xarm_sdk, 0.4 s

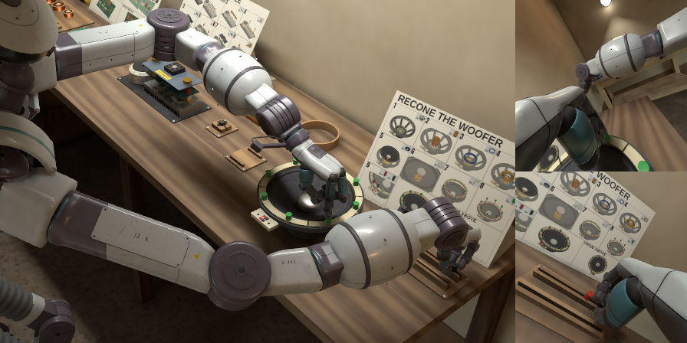R 1033 -346 49, 6 3 -100, 93 36 7, 18, tips 21 39 153, 34 77 154, 9 78 154. L 773 -189 143, 12 -34 -93, -57 75 -34, 0, tips 29 -54 100, 26 -60 154, 8 -55 93. Base. Camera 215 -1285 1172, 26 75 -60, 95 -30 3
right.set_servo_cartesian([1032.7, -346.5, 48.8, 176.2, -0.1, 111.1])
right.set_gripper_position(131)
right.move_thumb(20.8, 38.5, 153.1)
right.move_index(33.8, 76.8, 154.3)
right.move_middle(9.2, 77.7, 154.5)
left.set_servo_cartesian([772.8, -188.6, 143.5, -160.0, -6.0, -145.1])
left.set_gripper_position(0)
left.move_thumb(29.2, -54.2, 99.9)
left.move_index(25.7, -60.5, 153.7)
left.move_middle(8.2, -54.6, 93.2)
base.move(0.0, 0.0, 0.0)

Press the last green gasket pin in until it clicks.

right.set_servo_cartesian([1034.6, -347.2, 46.8, 176.2, -0.2, 111.1])
right.set_gripper_position(134)
right.move_thumb(20.8, 38.4, 153.1)
right.move_middle(9.2, 77.6, 154.5)
left.set_servo_cartesian([773.0, -187.9, 132.4, -160.8, -6.0, -145.0])
left.move_thumb(29.8, -55.0, 100.1)
left.move_index(26.4, -54.8, 151.5)
left.move_middle(8.2, -54.5, 93.5)
base.move(0.0, 0.1, 0.0)
